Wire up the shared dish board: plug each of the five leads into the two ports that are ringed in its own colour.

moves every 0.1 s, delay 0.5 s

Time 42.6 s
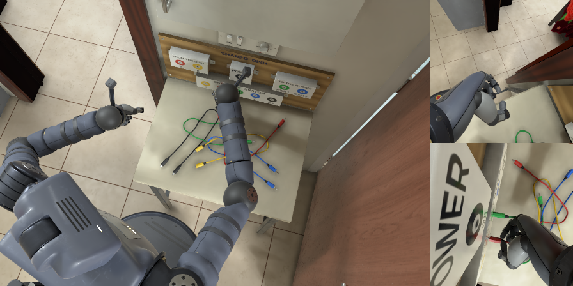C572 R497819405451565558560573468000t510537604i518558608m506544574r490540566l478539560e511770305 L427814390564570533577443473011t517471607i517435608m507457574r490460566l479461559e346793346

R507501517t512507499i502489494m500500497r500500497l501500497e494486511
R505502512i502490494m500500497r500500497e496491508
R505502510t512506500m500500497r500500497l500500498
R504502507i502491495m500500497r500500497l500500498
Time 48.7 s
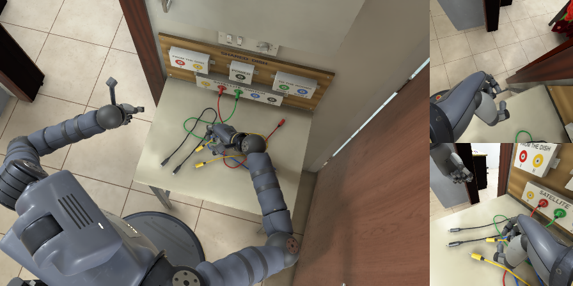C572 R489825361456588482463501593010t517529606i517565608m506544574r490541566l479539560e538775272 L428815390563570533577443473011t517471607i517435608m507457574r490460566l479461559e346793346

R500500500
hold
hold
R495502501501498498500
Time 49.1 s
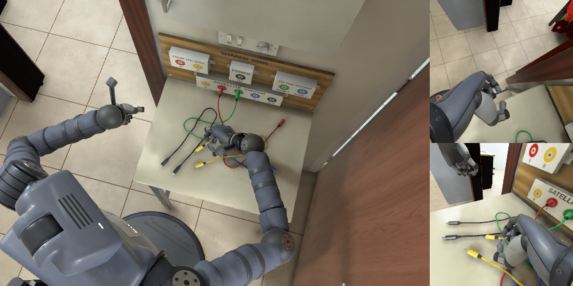C572 R489830362458589481460500591010t517529606i517565608m506544574r490541566l479539560e536776273 L428815390564570533577443473011t517471607i517435608m507457574r490460566l479461559e346793346

R489506502502495497500
R485510502502494496500
R486513502502494496500 L499500500
R489514501502495497500
R493514501501496498500
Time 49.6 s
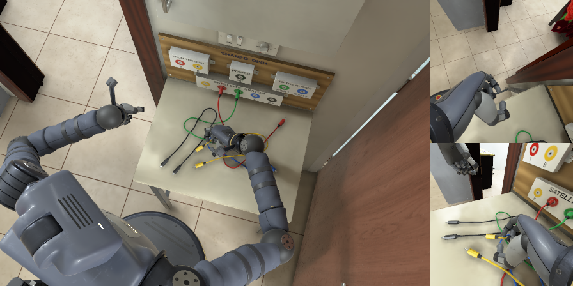C572 R488831362459589481459500591010t517529606i517565608m506544574r490541566l479539560e536777273 L428815390563570533577443473011t517471607i517435608m507457574r490460566l479461559e346793346

R496511500501498498500
R498508500
R499504500
hold
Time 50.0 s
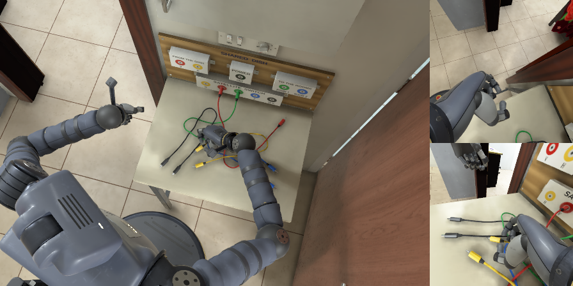C572 R483836362466592481451500587010t517529606i517565608m506544574r490541566l479539560e532778276 L428815390563570533577443473011t517471607i517435608m507457574r490460566l479461559e346793346

hold
hold
Rt500503500i500496500
Rt500504500i500495500
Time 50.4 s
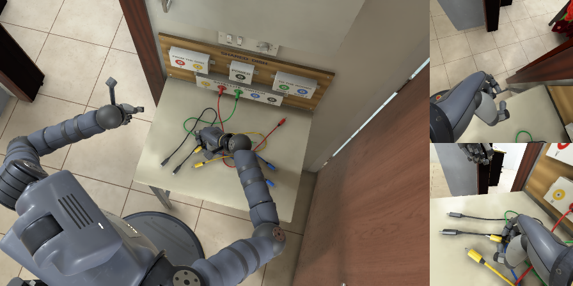C572 R482840363468593481449500586010t517529606i517565608m506544574r490541566l479539560e531780277 L428815390563570533577443473011t517471607i517435608m507457574r490460566l479461559e346793346

Rt500504500i500495500
Ri501495500
Rt500502500i501495500
Rt500502500i501495500
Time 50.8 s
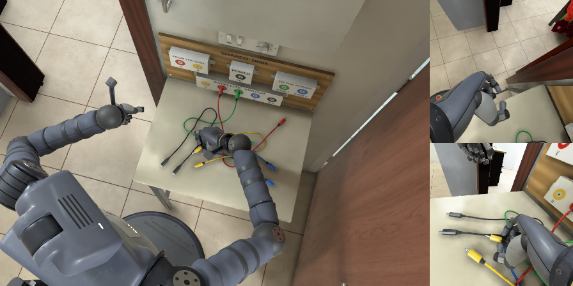C572 R481840363468593481449500586009t517530606i517564608m506544574r490541566l479539560e531780277 L428815390563570533577443473011t517471607i517435608m507457574r490460566l479461559e346793346

Rt500503500i500499500
Rt501503498i501495497m500499499r500500499l500500499
Rt501504497i501493496m500499498r500500498l500500498
Rt501505497
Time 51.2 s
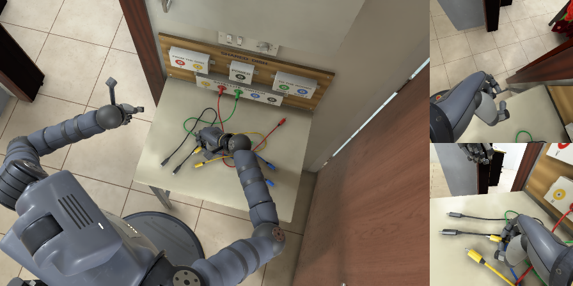C572 R481840363468593481449500586002t517534606i519558608m506544574r490541566l479539560e531780277 L428815390563570533577443473011t517471607i517435608m507457574r490460566l479461559e346793346

Rt500506497i501493496m500500498r500500498l500501498
Rt500507496i501493496
R500501499t501508496i502492496m500500498
hold
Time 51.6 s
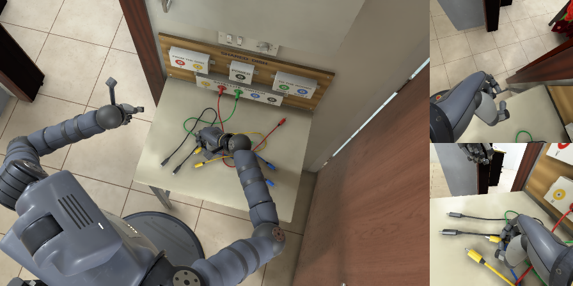C572 R482839363468593481449500586001t518534606i519557608m506543573r490541565l479539559e531780277 L428815390563570533577443473011t517471607i517435608m507457574r490460566l479461559e346793346

Rt501509496i502491495r500500499
Rt501510495i501490494l501500499
hold
Rt501512494i501489493
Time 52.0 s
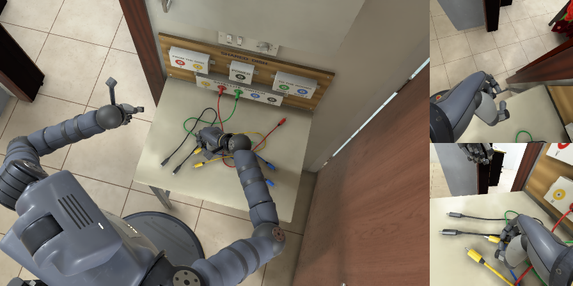C572 R482840363468593481449500586000t517534606i519556608m507543571r490541563l478540557e531780277 L428815390563570533577443473011t517471607i517435608m507457574r490460566l479461559e346793346

hold
Rt502513493i502488493m500501499r500501499
hold
R501495500t502514492i502487492l500500499
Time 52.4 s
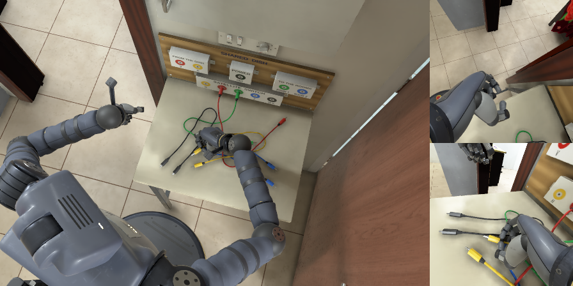C572 R481840363468593481449500586000t517534606i519556608m507543570r490540562l479540556e531780277 L428815390564570533577443473011t517471607i517435608m507457574r490460566l479461559e346793346

R503486502500501501500t502515492i503486492m500500499
R504481504499504502500t502516491i503486491m500500498r500500498l500500498
R503483504496510504500i503485490m500500497r500500497
R502486504495514505500t503517490i504484489m500500497l500501498
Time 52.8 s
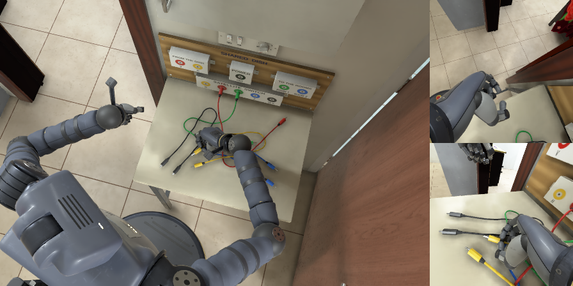C572 R482840362468593481449500586000t517534607i519555608m507544569r490541561l479540556e531780277 L428815390563570533577443473011t517471607i517435608m507457574r490460566l479461559e346793346

R502488506495517505500m500500497r499501498l500501498
R502489506495518506500r499501498l500501498e506495496
R502490507494517506500m500501498
R501491507494517506500
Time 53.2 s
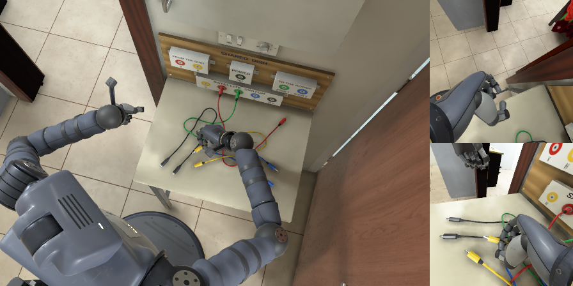C572 R483833364463591481456501590000t517535607i519555609m507544567r490541560l479540554e533778276 L428815390564570533577443473011t517471607i517435608m507457574r490460566l479461559e346793346

R501491508494518506500r500501499
R501492508494518506500
R501492508495517506500
R500492508495517506500
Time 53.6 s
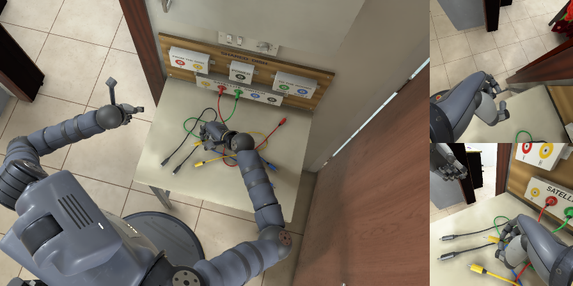C572 R483828366452586484479506598000t517534607i519555609m507544564r490542557l478541552e535776275 L428814390564570533577443473011t517471607i517435608m507457574r490460566l479461559e346793346

R500492508494517506500
R499493509494518506500
R499493509494518506500
R499493509495517506500
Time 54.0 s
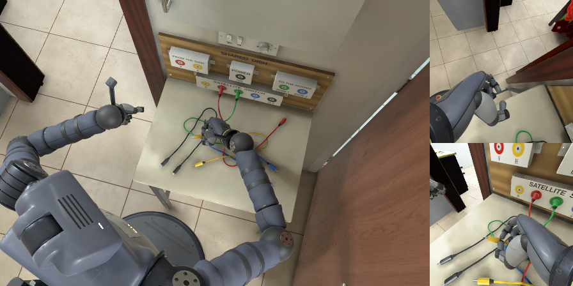C572 R483824370441580491504513599001t517534607i519555609m507545563r490543556l478541551e536776274 L428815390563570533577443473011t517471607i517435608m507457574r490460566l479461559e346793346

R499493509495517506500
R498493509494518506500
R498493510494518506500
R499494510494517506500
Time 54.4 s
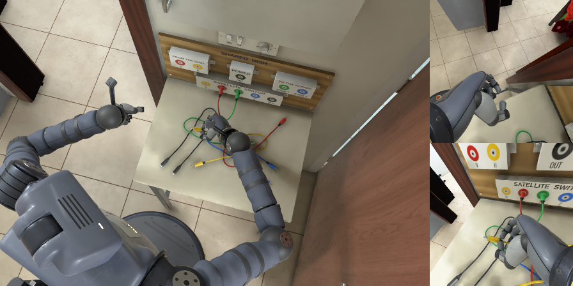C572 R482821374433574501527523593001t517534607i519555609m507545563r490543556l478541551e535777274 L428815390563570533577443473011t517471607i517435608m507457574r490460566l479461559e346793346

R499494509494517506500
R498494509494518506500
R498494510495518506500e493502509
R498494510495517505500
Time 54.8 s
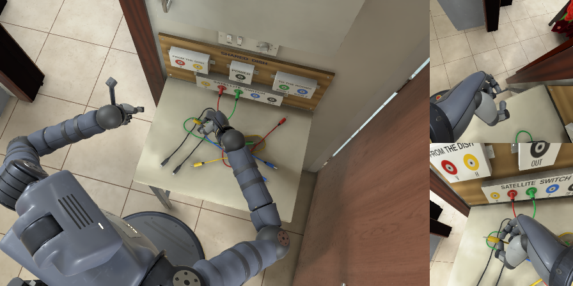C572 R482818379428568513548534581001t517534607i519555609m507545563r490543556l478541551e533779276 L428815390563570533577443473011t517471607i517435608m507457574r490460566l479461559e346793346

R499495510494517505500
R498496510494517506500
R498497511495518506500
R499497511495518506500
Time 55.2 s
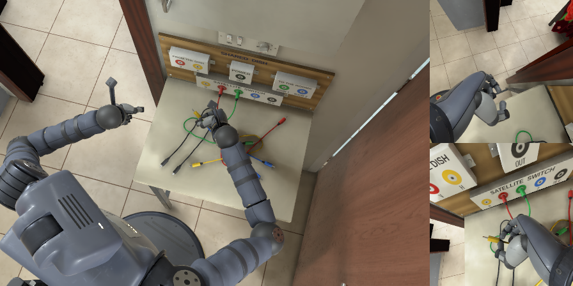C572 R481815383427563527563545563001t517534607i519555609m507545563r490543556l478541551e529780279 L428815390563570533577443473011t517471607i517435608m507457574r490460566l479461559e346793346

R499497511494517506500
R499497511494517506500
R499499511494518506500
R499500511495518506500
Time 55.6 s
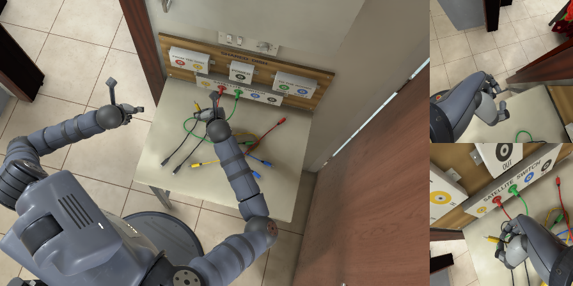C572 R481813388431560540572555542001t517534607i519555609m507545563r490543556l478541551e525782284 L428815390563570533577443473011t517471607i517435608m507457574r490460566l479461559e346793346

R499501512495517506500e487497515
R499503511494517506500
R500504511494517505500
R500506510495516505500
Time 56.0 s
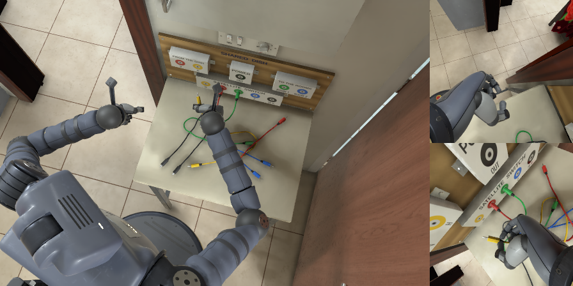C572 R481813394437558552574565517001t517535607i519555609m507545563r490543556l478541551e518782289 L428815390563570533577443473011t517471607i517435608m507457574r490460566l479461559e346793346

R500506510496514505500
R501508510497510503500
R502509510498505501500
R503508508
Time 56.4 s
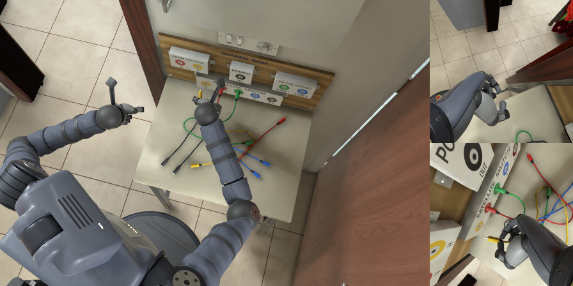C572 R481814399447558562569572493001t517535607i519555609m507545563r490543556l478541551e512782296 L428815390563570533577443473011t517471607i517435608m507457574r490460566l479461559e346793346

R502505505
hold
R500501501
hold
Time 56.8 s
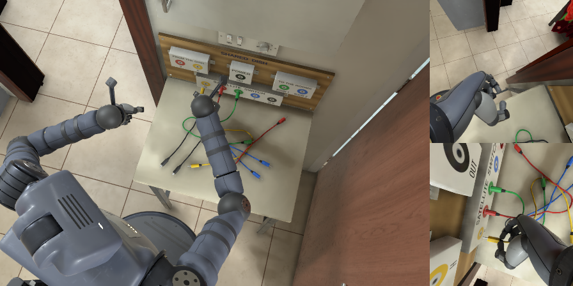C572 R481817403454559567564574479001t517535607i519555609m507545563r490543556l478541551e507781300 L428815390563570533577443473011t517471607i517435608m507457574r490460566l479461559e346793346

hold
hold
hold
hold
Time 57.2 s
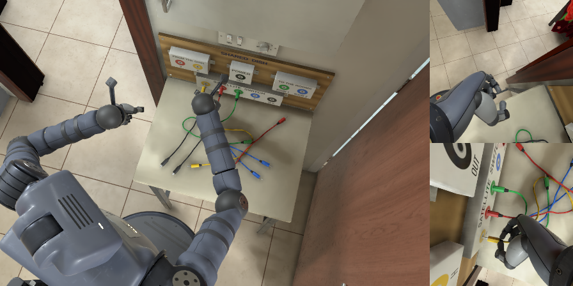C572 R482819405454559567564574479001t517535607i519555609m507545563r490543556l478541551e506780301 L428815390564570533577443473011t517471607i517435608m507457574r490460566l479461559e346793346

R501499500
R501499501500500501500
hold
R500500500
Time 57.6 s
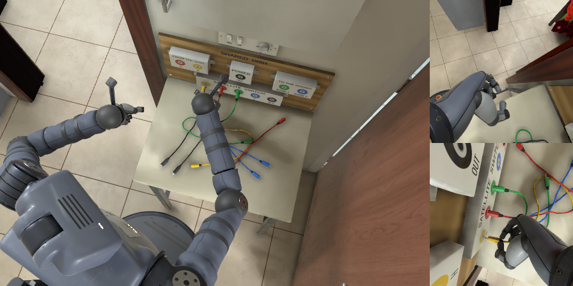C572 R482819405454559567564574479001t517535607i519555609m507545563r490543556l478541551e506780301 L428815390563570533577443473011t517471607i517435608m507457574r490460566l479461559e346793346

Rt503521487i505481486
R500499499t502517490i503484489m500500499l500501499
R502494492
R504490485500499499500
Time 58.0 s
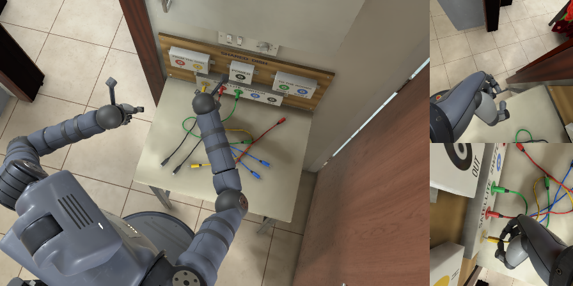C572 R482818405454558567563575479001t517535607i519555609m507545563r490543556l478541551e506780301 L428815390563570533577443473011t517471607i517435608m507457574r490460566l479461559e346793346

R504489483501495495500i503483488
R504489485502490492500
R501491486502487490500
R498494486502486489500e516496492
R494498487502486488500
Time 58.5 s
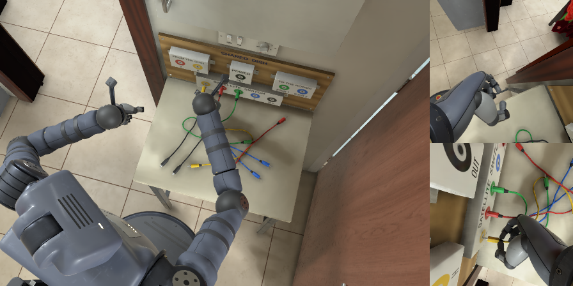C572 R483817403454558567563574479001t517535607i519555609m507545562r490543556l478542551e508781299 L427815390564570533577443473011t517471607i517435608m507457574r490460566l479461559e346793346

R491502488502486488500
R488506492502486489500
R487509496502486489500
R487511499502486489500
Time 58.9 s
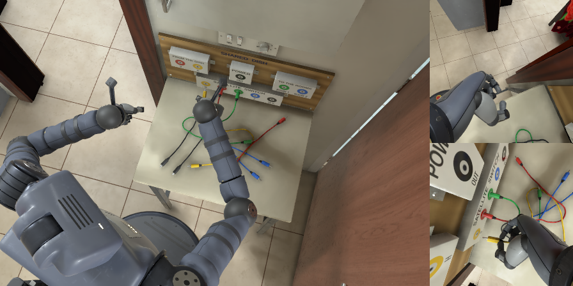C572 R483813396452563561574566491000t517535607i519555609m507545562r490543556l478542551e514781294 L428815390564570533577443473011t517471607i517435608m507457574r490460566l479461559e346793346

R487511501502486489500
R487511501502486488500
R487511501502486488500
R488513501502486489500
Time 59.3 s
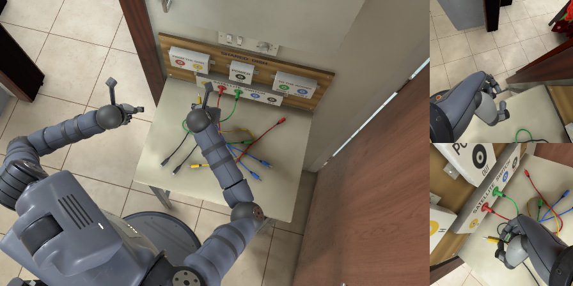C572 R479815392451569553585552510000t517535607i519555609m507545562r490543556l478542551e517781293 L428815390563570533577443473011t517471607i517435608m507457574r490460566l479461559e346793346

R489513502502486489500e499497504
R490514501502487488500e499496504
R490513501503487488500
R491514501503486489500
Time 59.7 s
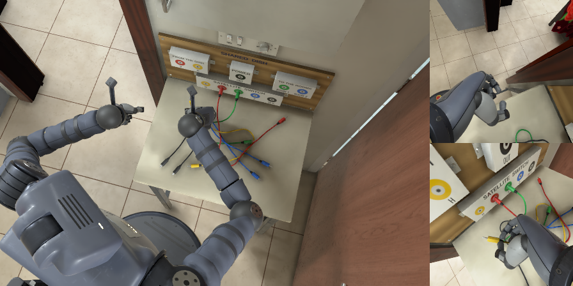C572 R474820391453576545588537529000t517535607i519555609m507545562r490543556l478542551e515781294 L428815390563570533577443473011t517471607i517435608m507457574r490460566l479461559e346793346

R492515501502486489500
R493515501502487489500
R495515501502488490500
R496517500501491493500
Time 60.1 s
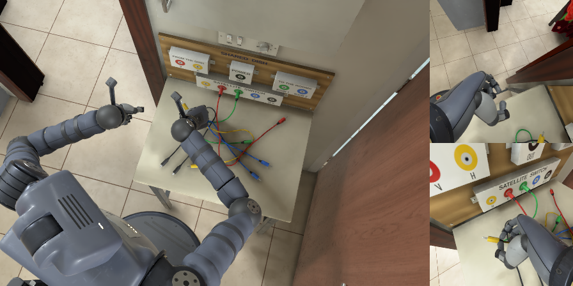C572 R469826392459583538585520548000t517535607i519555609m507545562r490543556l478542551e514780295 L428814390564570533577443473011t517471607i517435608m507457574r490460566l479461559e346793346

R498518499501494495500
R499514499e498502500
R500510500
R500504501
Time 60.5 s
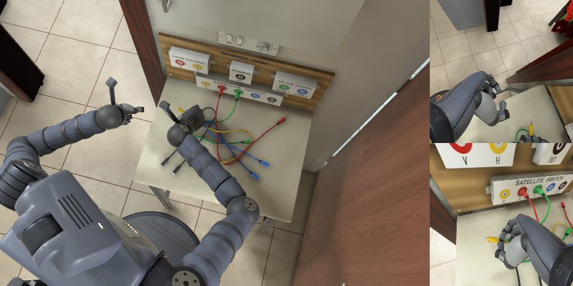C572 R466832392465588534576505565000t517535607i519555609m507545562r490543556l478542551e513780296 L428815390563570533577443473011t517471607i517435608m507457574r490460566l479461559e346793346

hold
Rt502518490
hold
Rt502517490i503484489m500500501
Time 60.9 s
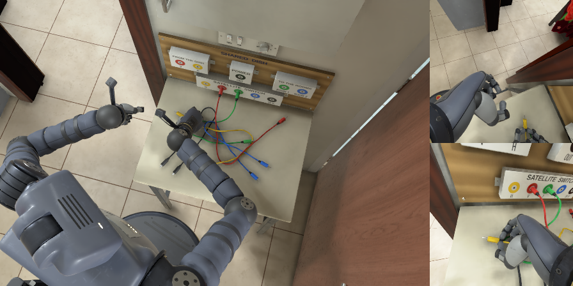C572 R466839392468589532571499571000t517535607i519555609m507545562r490543556l478542551e512781296 L428815390563570533577443473011t517471607i517435608m507457574r490460566l479461559e346793346

Rt502509500i501492500m500499503r500499502l501499502
Rt502490513i498514513m500498507r500497504l501499503
Rt497473516i496532515m500500508r500498508l501497506
Rt495466513i497534511m499501507r500499507l501498506
R501507499t497467506i497538505m499500506
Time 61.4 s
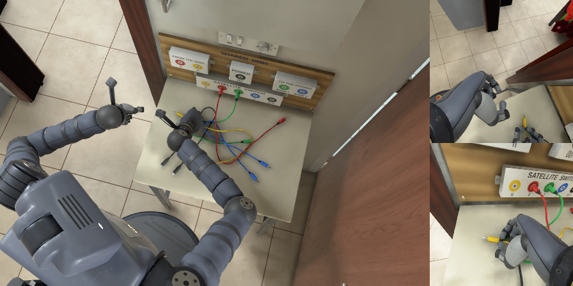C572 R466840392468589532571500570000t517535607i519555609m507545562r490543556l478542551e512781296 L428815390564570533577443473011t517471607i517435608m507457574r490460566l479461559e346793346

Rt497471500i498531499r500500502l500500502
Rt494476498i498522498r500500501l500500502
R501511498t491485497i498511498r500500501
R500508498t492516501i500479503m501500499r500500499l501500500
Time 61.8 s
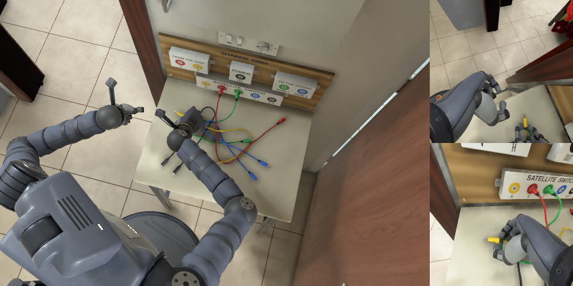C572 R465837392468589534571499571032t520515624i516580625m506544572r490540564l479539557e512780296 L427814390564570533577443473011t517471607i517435608m507457574r490460566l479461559e346793346

R501507498t495549497i502449499m501500497r500500497l500500497
R501507498t499571486i505429487
Rt500562480i505438479m500500497r500500497l501500497
R500509499t501526489i503472487m500500497r500500497l501501498
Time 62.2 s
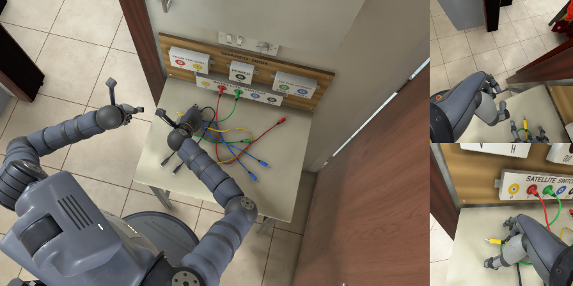C572 R466838392468589533571500571070t523490623i516607623m506543575r490540566l479539560e512781296 L428815390563570533577443473011t517471607i517435608m507457574r490460566l479461559e346793346

R499506498t499513494i502486494m500500497l501501498
R499500498t498505497i501494497m500500497r500500497l500500498
R498493498498499501500t497498500i500501500m500500497l500500498
R499484498t497490502i499509502m500500497r500501497l500500498
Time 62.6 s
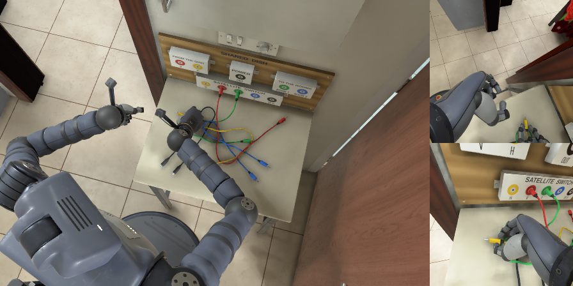C572 R466837392469589534571498570000t520538621i517558622m507544572r490540563l479539556e513781296 L428814390564570533577443473011t517471607i517435608m507457574r490460566l479461559e346793346

R499476496t497482503i498517503m500500497r500501497l500501498
R498475493t498475503i498524503m500500497l500501498e509491501
R497476492t498475501i498523501m500500506r500499505l500499504e509491501
R498478491t499484500e508493500
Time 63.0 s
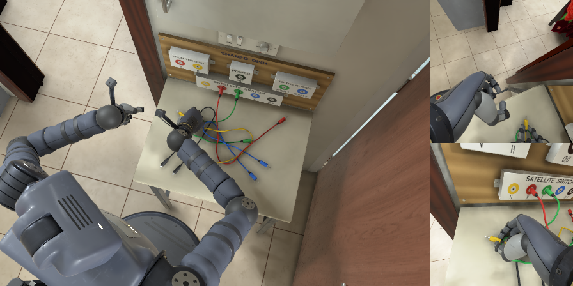C572 R466837392468589532571500571001t518536621i518559622m507544568r490540559l479540554e513780296 L428815390563570533577443473011t517471607i517435608m507457574r490460566l479461559e346793346

R498480490t500492500e507495499
R498484491m499500504r500500502l500500502e506496499
R498490493r500500502l500500502e504497499
R498495495m500500502r500500502
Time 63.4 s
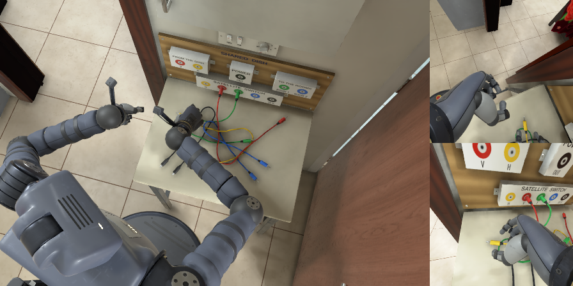C572 R465826389468589532570500571038t515511625i515584626m507543566r490540558l478540553e517777296 L428814390564570533577443473011t517471607i517435608m507457574r490460566l479461559e346793346

R499497497r500500502l501500502
Rr500500502
hold
Rl500500501
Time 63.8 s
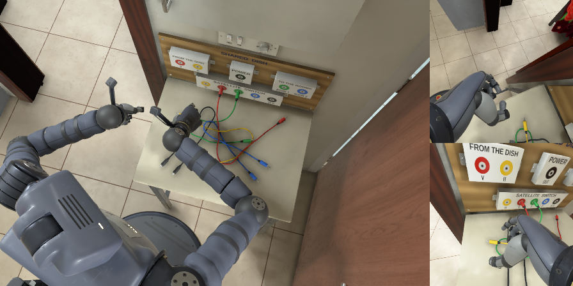C572 R464820385468589532570500571049t515503624i515591625m506543573r490540563l478539557e520775295 L428814390563570533577443473011t517471607i517435608m507457574r490460566l479461559e346793346

hold
Rt500501499i500497496
R504502501500497500500t501507493i501488482
R510506502500494500500t501512484i501488483
R514512503500491500500t500510484i501491488
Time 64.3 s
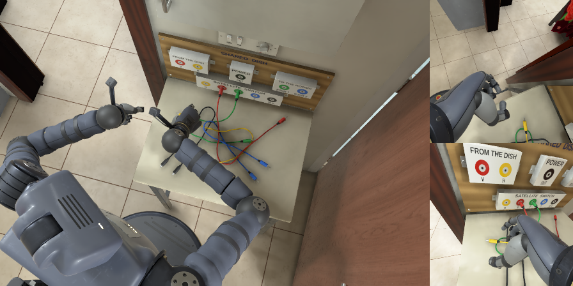C572 R464819385468589532570500571049t515503625i515591625m506543574r490540566l479539560e520775295 L428815390563570533577443473011t517471607i517435608m507457574r490460566l479461559e346793346

R515516503500488500500t500510489i501490498
R510517503501488500500t501511496i502488500
R506517503501490500500i500495500
R501515502500493500500t501506500
R500512501t500504498i501493497m500500499r500501499l500500499e499500501 L500500500
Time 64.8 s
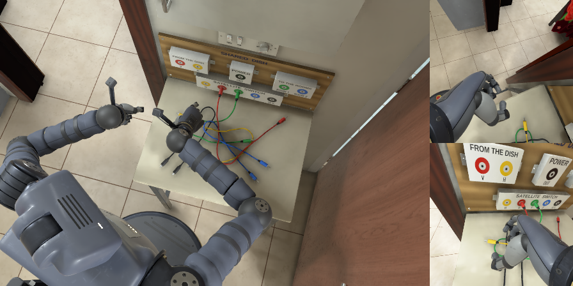C572 R467822386465589529564500576030t516515611i516577608m506543574r490540566l479539560e523774293 L428815390564570533577443473011t517471607i517435608m507457574r490460566l479461559e346793346

R499508500t500496500i501497500m500500501r500501500l501500500
R499505500t500501500m500500501l501500500
Rt500503499i500497499m500500501
Rt501516494i502486493m500500497r500500498l500500498
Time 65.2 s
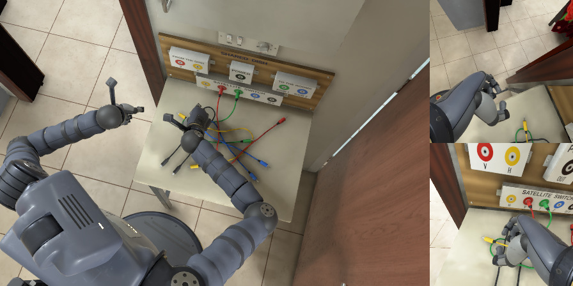C572 R470829387462589524552500585015t517525607i517568608m506543574r490540566l479539560e525774291 L428815390563570533577443473011t517471607i517435608m507457574r490460566l479461559e346793346

Rt500501500i500499500m500500499r500499500l499500500
Rt500498502i499506503m500500501
R500500501l500500501
R497503504
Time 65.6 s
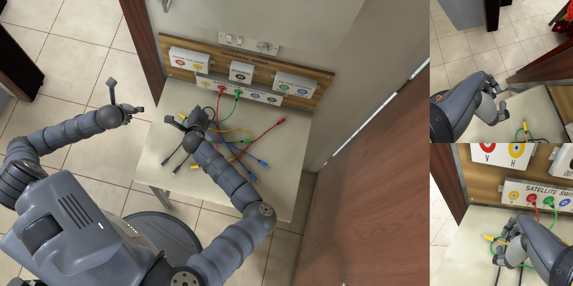C572 R469831387461589524552500585012t517527606i518564607m506543575r490541566l479539560e525775291 L428815390563570533577443473011t517471607i517435608m507457574r490460566l479461559e346793346

R494506508
R492510511
R491513512
R492514510500499500500
